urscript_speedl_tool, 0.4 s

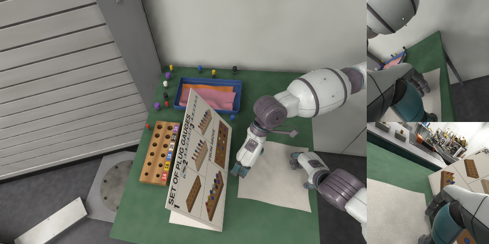R 117 915 358, -5 100 3, -65 -1 -76, 52, tips 21 21 154, 30 94 155, 6 94 155. L 311 915 310, -5 100 0, 17 1 -98, 52, tips 21 -22 153, 30 -94 154, 6 -94 154. Base. Camera 945, -12 84 53, 99 14 0

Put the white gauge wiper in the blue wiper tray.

speedl(in_tool([0.004, 0.004, 0.010, 0.00, 0.00, 0.00]), a=5) # right
rq_move(144) # right
set_thumb([0.000, 0.000, 0.000]) # right
set_index([0.000, 0.000, 0.000]) # right
set_middle([0.000, 0.000, 0.000]) # right
speedl(in_tool([0.001, 0.003, 0.014, 0.01, 0.00, 0.00]), a=5) # left
rq_move(143) # left
set_thumb([0.000, 0.000, 0.000]) # left
set_index([0.000, 0.000, 0.000]) # left
set_middle([0.000, 0.000, 0.000]) # left
set_base([0.000, 0.000, 0.000])
